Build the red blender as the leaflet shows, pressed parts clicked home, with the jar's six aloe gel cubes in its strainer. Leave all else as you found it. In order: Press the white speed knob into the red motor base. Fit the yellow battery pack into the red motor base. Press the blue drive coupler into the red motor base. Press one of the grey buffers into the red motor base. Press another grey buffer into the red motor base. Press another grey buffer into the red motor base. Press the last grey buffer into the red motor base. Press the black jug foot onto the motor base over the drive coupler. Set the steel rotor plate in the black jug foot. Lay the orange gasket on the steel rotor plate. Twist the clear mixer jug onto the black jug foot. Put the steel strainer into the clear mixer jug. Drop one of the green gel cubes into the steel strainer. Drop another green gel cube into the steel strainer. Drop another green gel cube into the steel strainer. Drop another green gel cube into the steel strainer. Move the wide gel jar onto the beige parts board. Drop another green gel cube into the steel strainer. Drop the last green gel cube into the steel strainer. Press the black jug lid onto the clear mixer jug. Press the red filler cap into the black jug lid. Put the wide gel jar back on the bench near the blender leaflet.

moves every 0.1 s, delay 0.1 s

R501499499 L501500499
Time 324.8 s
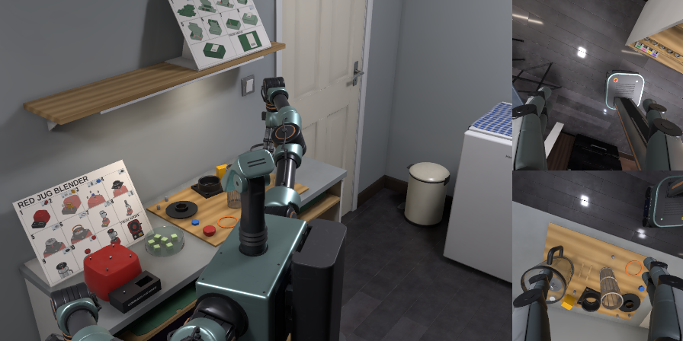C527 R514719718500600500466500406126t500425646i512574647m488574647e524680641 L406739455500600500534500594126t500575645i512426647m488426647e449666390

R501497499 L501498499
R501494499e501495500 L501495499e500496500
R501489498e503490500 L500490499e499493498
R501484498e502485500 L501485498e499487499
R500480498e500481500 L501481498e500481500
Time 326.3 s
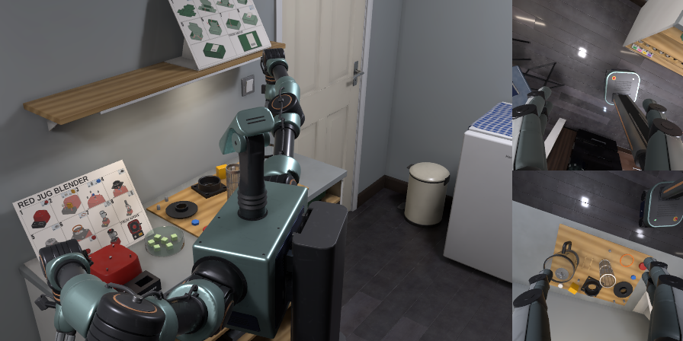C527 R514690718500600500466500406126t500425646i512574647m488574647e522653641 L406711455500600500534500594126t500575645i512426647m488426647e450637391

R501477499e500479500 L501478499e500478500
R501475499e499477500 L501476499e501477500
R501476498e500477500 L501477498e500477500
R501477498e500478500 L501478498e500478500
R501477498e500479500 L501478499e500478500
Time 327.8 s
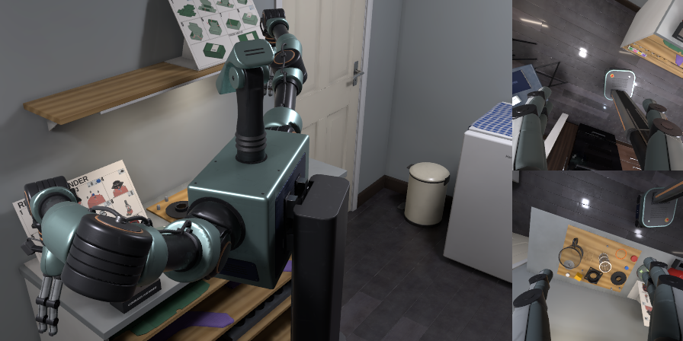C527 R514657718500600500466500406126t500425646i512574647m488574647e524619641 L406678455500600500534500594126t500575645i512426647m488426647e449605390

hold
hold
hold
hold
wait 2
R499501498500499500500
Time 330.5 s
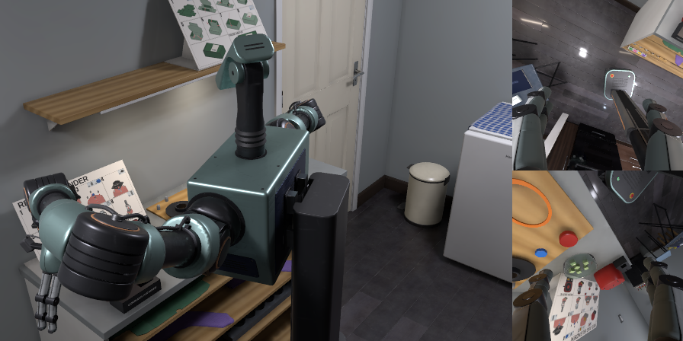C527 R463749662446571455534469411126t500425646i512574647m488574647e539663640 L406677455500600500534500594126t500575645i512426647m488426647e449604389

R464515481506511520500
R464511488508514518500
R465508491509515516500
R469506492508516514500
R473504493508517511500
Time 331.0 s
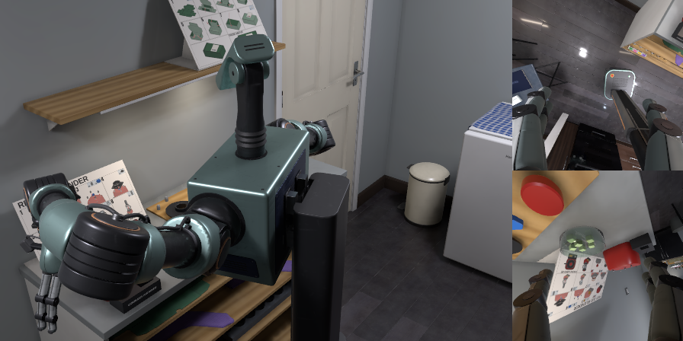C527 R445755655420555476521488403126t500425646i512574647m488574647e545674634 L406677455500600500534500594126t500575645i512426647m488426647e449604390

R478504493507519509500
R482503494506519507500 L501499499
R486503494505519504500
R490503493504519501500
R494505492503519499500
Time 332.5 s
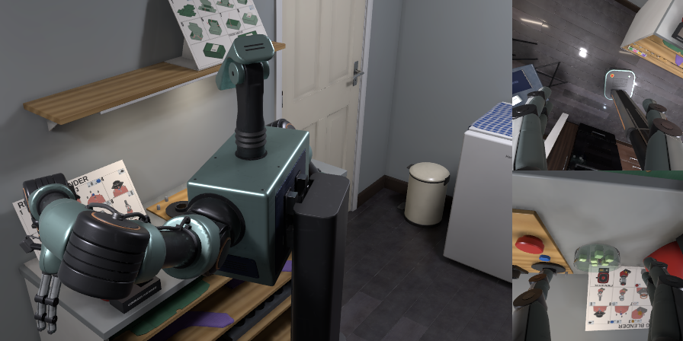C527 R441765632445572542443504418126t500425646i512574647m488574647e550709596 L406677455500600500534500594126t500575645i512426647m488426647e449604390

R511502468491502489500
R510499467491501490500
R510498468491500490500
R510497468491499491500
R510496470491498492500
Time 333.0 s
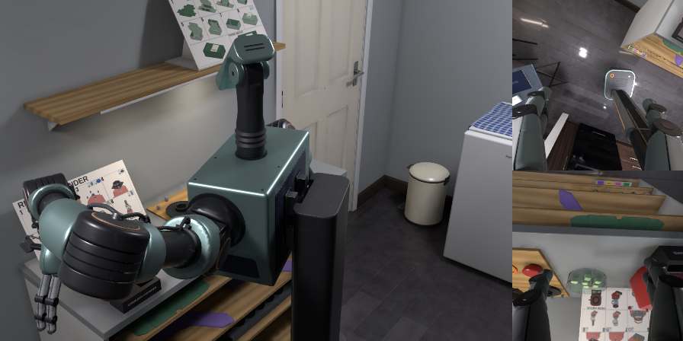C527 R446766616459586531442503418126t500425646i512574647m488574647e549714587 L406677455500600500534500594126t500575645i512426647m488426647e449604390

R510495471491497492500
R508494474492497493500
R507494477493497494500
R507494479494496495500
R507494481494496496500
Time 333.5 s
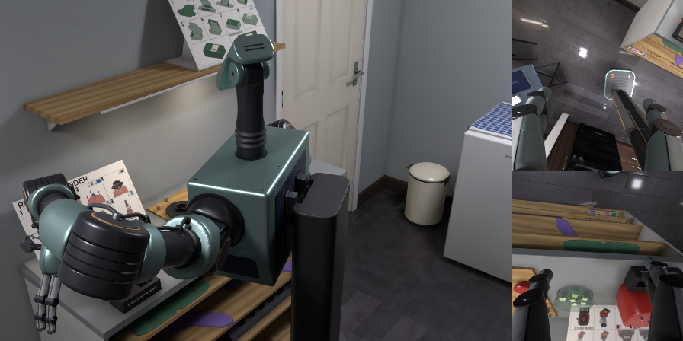C527 R451763602470594517447498415126t500425646i512574647m488574647e546717579 L406677455500600500534500594126t500575645i512426647m488426647e449604390

R506494484495497496500
R505495487496498497500
R504496490496498498500
R503497493
R502498496499499499500
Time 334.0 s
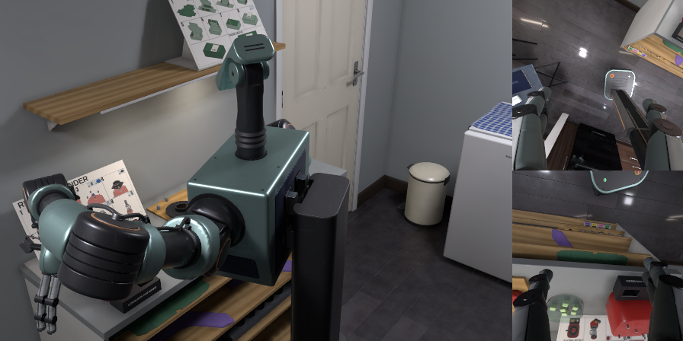C527 R453761594474596508451494413126t500425646i512574647m488574647e545718574 L406677455500600500534500594126t500575645i512426647m488426647e449604390

R502499498
hold
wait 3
R501499500
R502499500
hold
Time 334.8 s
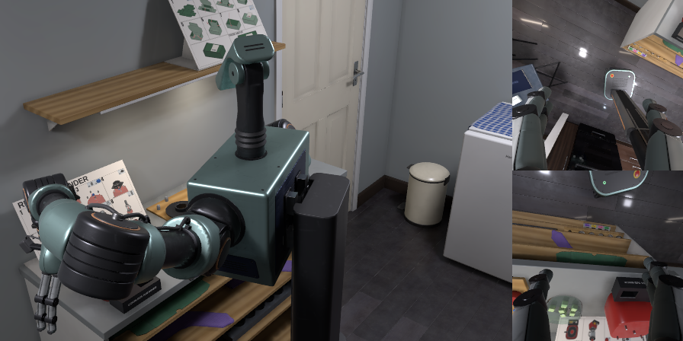C527 R454760593475597507451494413126t500425646i512574647m488574647e545718574 L406677455500600500534500594126t500575645i512426647m488426647e449604390

hold
R499496510499500499500t500501500i500499500m500499500
R497492522499499498500t500510500i500490500m500490500
R495488535499498497500t500512500i500488500m500488500
R494486544499498496500t500511499i500489499m500489499
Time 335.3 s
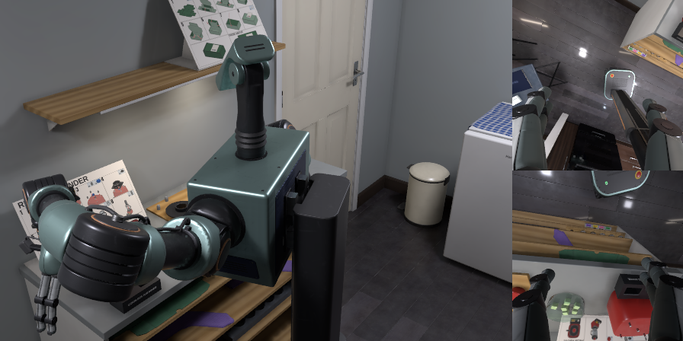C527 R453758599477597506452494412119t500431646i512567647m488567647e544717584 L406677454500600500534500594126t500575645i512426647m488426647e449604390

R493484549499497495500t500508499i500490499m500490499
R493482550499497494500t500506500i500489500m500489500
R493482550499498495500t500506500i500495500m500495500
R493481550499498495500t500506500i500495500m500495500
R493482549499497495500t500501500i500497500m500497500
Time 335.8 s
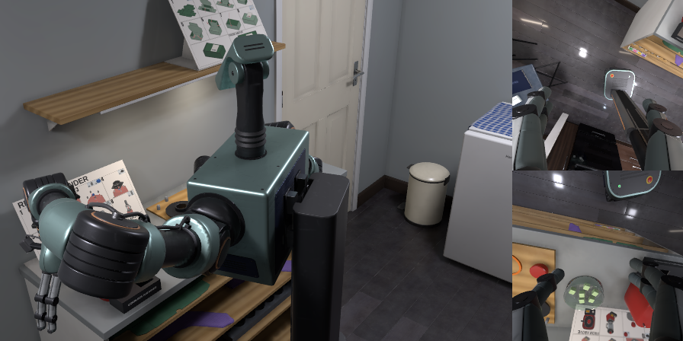C527 R448749628487599503456497410091t500445646i512553647m488553647e535695625 L405677455500600500534500594126t500575645i512426647m488426647e449604390

R493482548499497495500t500512501i500485500m500485500
R493483549499497495500t500502500i500499500m500499500
R493483550499497495500t500508500i500495500m500495500
R493484547499497495500t500497499i500506500m500506500
R494485540499498496500
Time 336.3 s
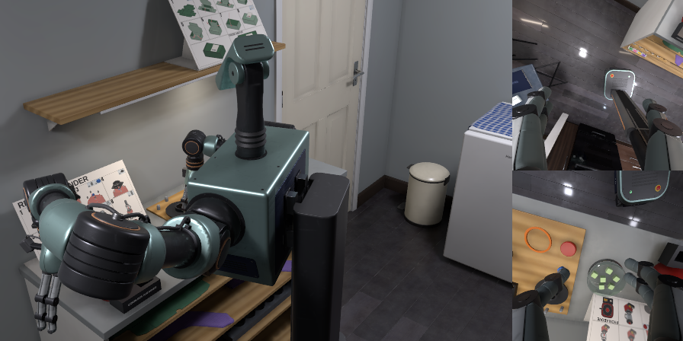C527 R444741652496600500460499408078t500451646i512546647m488546647e525692631 L406677455500600500534500594126t500575645i512426647m488426647e449604390

R496489529500498497500
R498492520500499498500
R500495510
hold
hold
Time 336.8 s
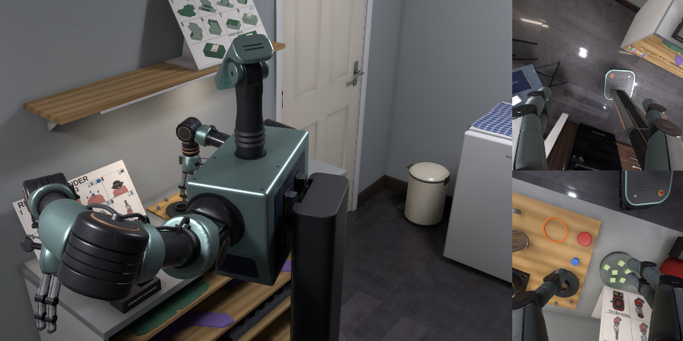C527 R442736664500600499462499407085t500448645i512550647m488550647e513692632 L406677455500600500534500594126t500575645i512426647m488426647e449604390

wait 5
R501499499
hold
hold
B500499500
B498495502
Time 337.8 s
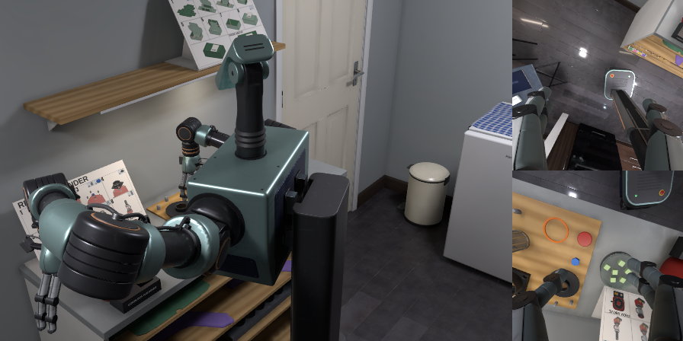C527 R442737664500600499462499407085t500448645i512550647m488550647e513692632 L406677455500600500534500594126t500575645i512426647m488426647e449604390

B495488505
B493480508
B491474511
R504501503500499500500 B488468513
B486462515
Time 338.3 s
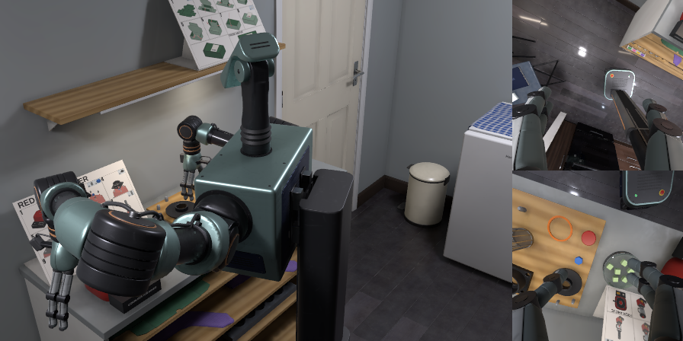C527 R444736670500600499465500406085t500448645i512550647m488550647e517692642 L413677459500600500531500595126t500575645i512426647m488426647e460604397

B485456517
B483451520
B481446522
B480442524
B479438525
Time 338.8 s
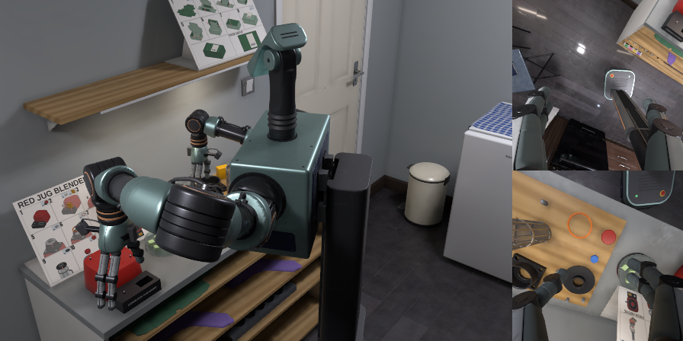C527 R449736686500600500472500404085t500448645i512550647m488550647e524693664 L433677474500600500525500597126t500575645i512426647m488426647e486604416

B478436526
B476432527
B476431528
B476431528
R501499500 B476430528
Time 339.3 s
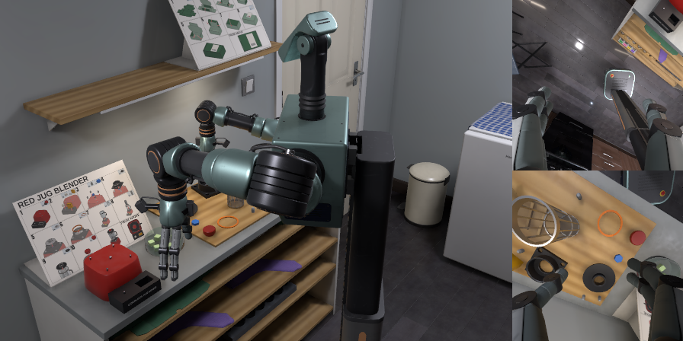C527 R454737709500600500482500402085t500448645i512550647m488550647e530693695 L460677497500600500515500599126t500575645i512426647m488426647e518604445

B477431528
B477432528
B477433527
B478437525
B479439524
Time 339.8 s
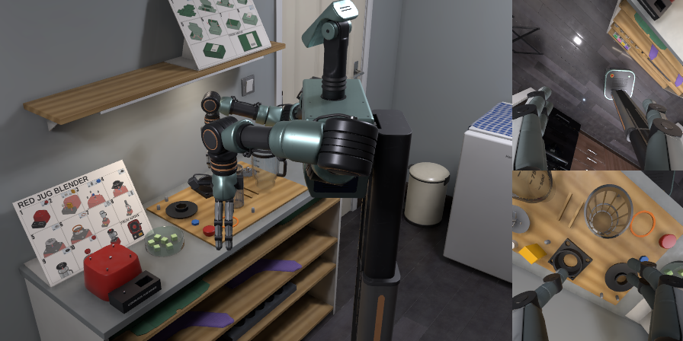C527 R457737734500600499492499400085t500448645i512550647m488550647e534693727 L484677523500600500505500600126t500575645i512426647m488426647e547604477

B480443523
B482447522
B484453520
B485458517
B487464515
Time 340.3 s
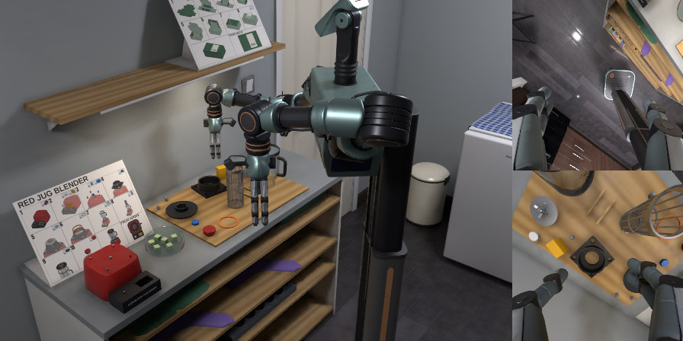C527 R457737752500600499500499400085t500448645i512550647m488550647e534693747 L500677544500600500497500600126t500575645i512426647m488426647e564604499

B489469512
B491475510
B493483507
B496489505
hold
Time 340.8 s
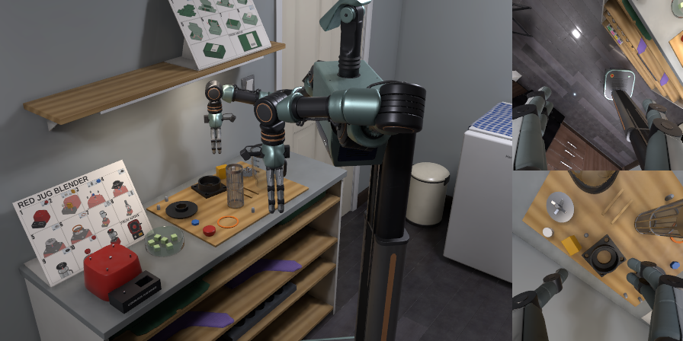C527 R457737763500600499504499400085t500448645i512550647m488550647e534693762 L509677557500600500493500600126t500575645i512426647m488426647e575604514

hold
hold
hold
hold
hold
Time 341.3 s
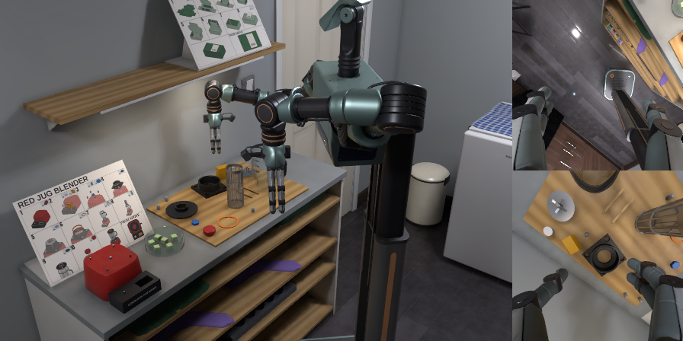C527 R456736762501600500504500400085t500448645i512550647m488550647e534693762 L509678556500600500492500600126t500575645i512426647m488426647e575604515

hold
hold
hold
hold
R503502506500499500500t500511500i500492500m500492500
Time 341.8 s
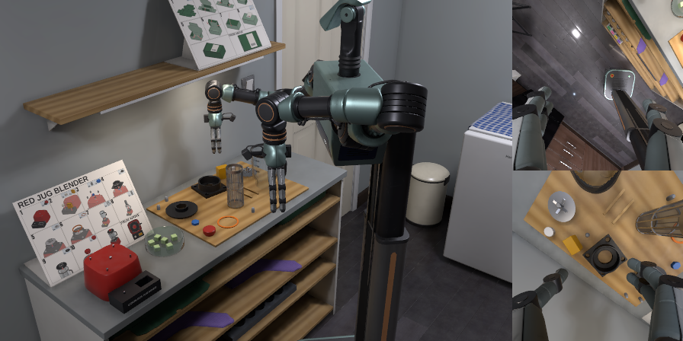C527 R456737762500600500504500400085t500448645i512550647m488550647e534693762 L509677557500600500493500600126t500575645i512426647m488426647e575604515

R506505515t500515500i500488500m500488500
R510510525500498500500i500488500m500488500
R512513531500497501500t500506500i500488500m500488500
R514515536500496501500t500507500i500488500m500488500
R514515538500496500500t500503500i500497500m500497500
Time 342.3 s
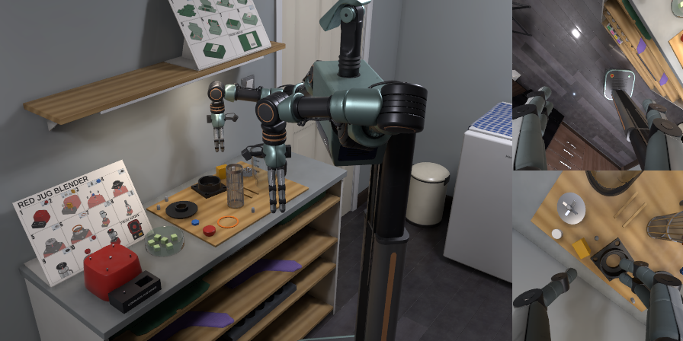C527 R459741772500600500507500400059t500462645i512538647m488538647e538689766 L509677556500600500493500600126t500575645i512426647m488426647e575604515

R514516538500496500500t500518496i500488497m500488497
R513517537501496500500t500505500i500495500m500495500
R513520534501497500500i500499500m500499500
R512524533501497501500t500513497i500489498m500489498
R510529527500497501500t500499501i500500501m500500501
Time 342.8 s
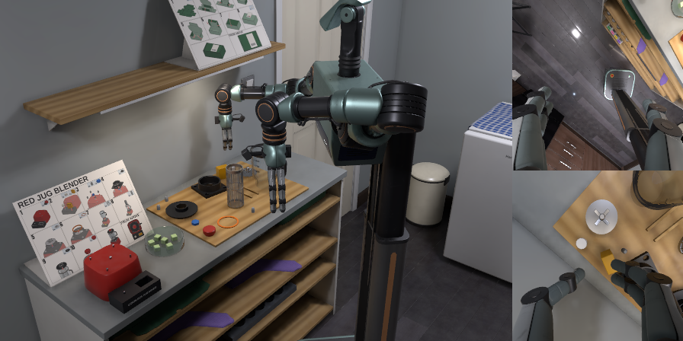C527 R466752793501600500515500401039t500472645i512528646m488528646e541685770 L509677557500600500493500600126t500575645i512426647m488426647e575604515

R508533521i500501501m500501501
R506532512501499500500
R503529506501499500500
R501522502t500499500
R501514500
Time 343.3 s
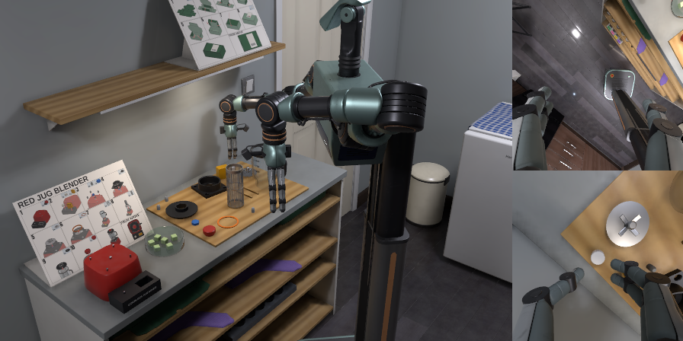C527 R469769802500600499518499402038t500472646i512527647m488527647e536691764 L509677557500600500493500600126t500575645i512426647m488426647e575604515

R502507500
hold
hold
hold
hold
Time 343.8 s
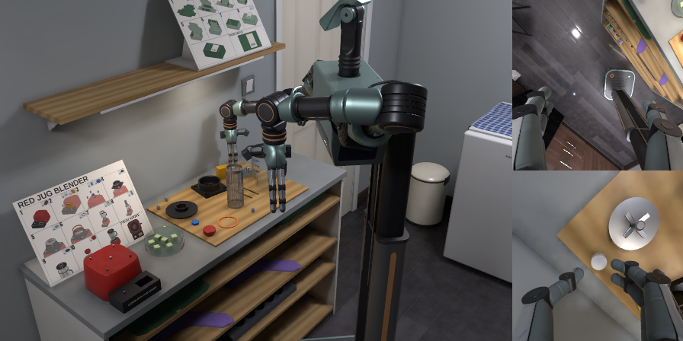C527 R469772802500600500518500402038t500471646i512527647m488527647e535692763 L509677557500600500493500600126t500575645i512426647m488426647e575604515

hold
R500498499
hold
R501498499
hold
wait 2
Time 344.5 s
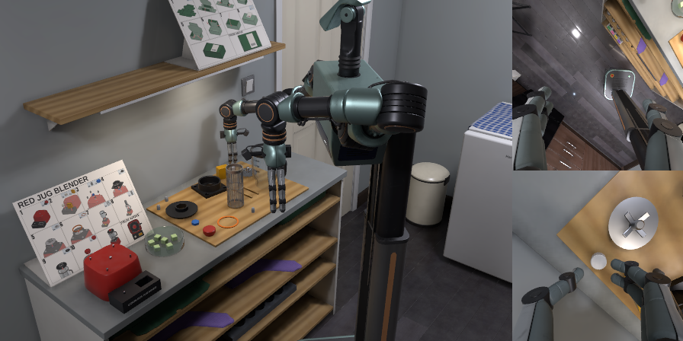C527 R469771802500600500518500402038t500471646i512527647m488527647e535692763 L509677557500600500493500600126t500575645i512426647m488426647e575604515

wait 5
R501509499
R502519499
R501523499
R501519499
R501511499
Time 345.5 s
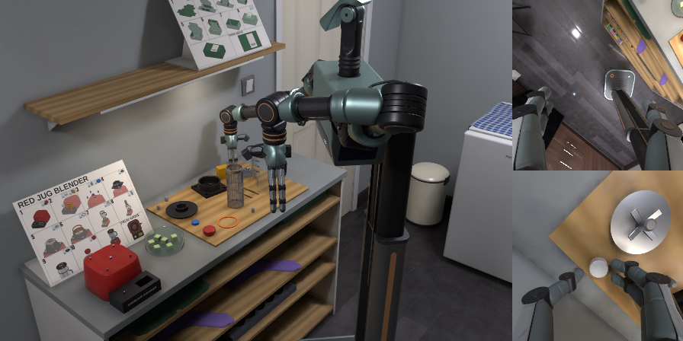C527 R469779802500600500518500402038t500471646i512527647m488527647e531694760 L509677557500600500493500600126t500575645i512426647m488426647e575604515

R501503500501499500500
hold
hold
Rt500504500i500495500m500495500
R501499499t500505500
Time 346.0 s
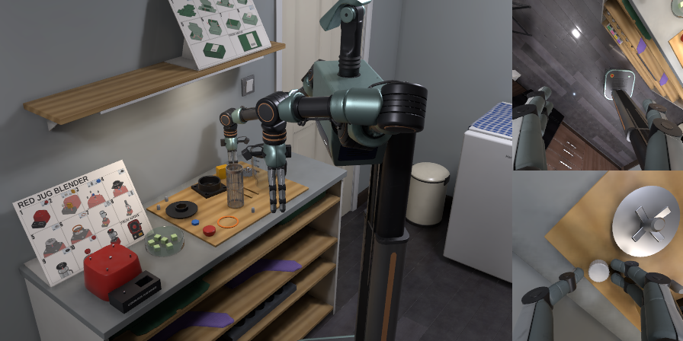C527 R469781802500600500519500402038t500471646i512527647m488527647e530695758 L509677557500600500493500600126t500575645i512426647m488426647e575604515

Rt500505500i500495500m500495500
Rt500505500i500495500m500495500
Rt500505500i500495500m500495500
Rt500505500i500495500m500495500
Rt500500499i500499500m500494500
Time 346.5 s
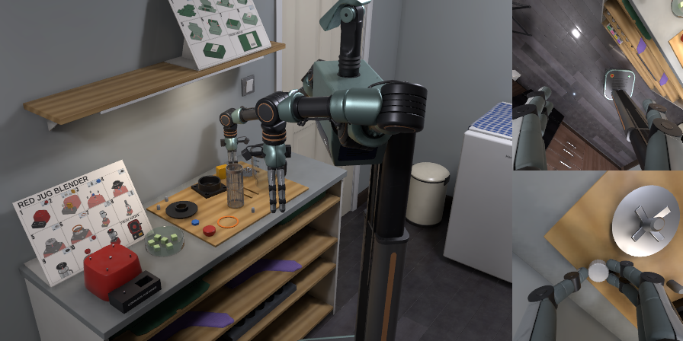C527 R469781802500600500519500402024t500478646i512520647m488519647e530695758 L509677557500600500493500600126t500575645i512426647m488426647e575604515

Rt500508497i500493498m500494498
Rt500524490i500481493m500483493
Rt500536480i500472487m500474487
R501497500t500530485i500477489m500479490
R501487499t500528486
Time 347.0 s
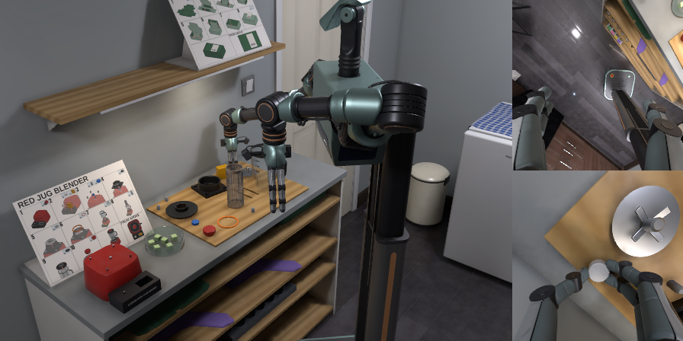C527 R469781802500600500519500402019t500481645i512519647m488516646e530695758 L509677557500600500493500600126t500575645i512426647m488426647e575604515

R501475498500501500500t500527487i500476489m500480491
R500462493500502500500
R499454486500503500500
R497455474500505500500t500529485i500474488m500478490
R495460463499507500500t500532482i500471486m500476488
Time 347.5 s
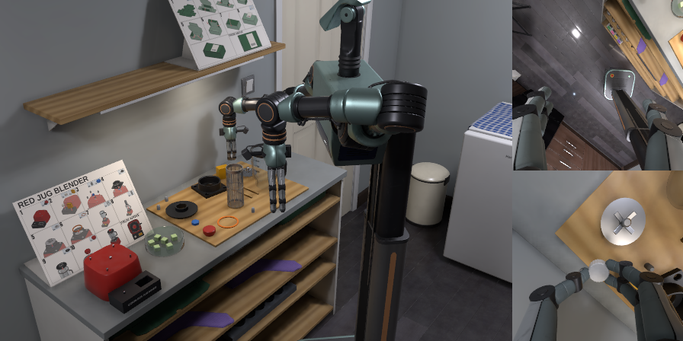C527 R468762796500600501514501401019t500481645i512519647m488516646e541689767 L509677557500600500493500600126t500575645i512426647m488426647e575604515

R493471455499508500500t500535479i500469484m500473486
R491479450499509500500t500536477i500467483m500471485
R490488447499510500500t500536478
R491495446499511500500t500534480i500469485m500473487
R491502447500511500500t500529485i500473488m500478490
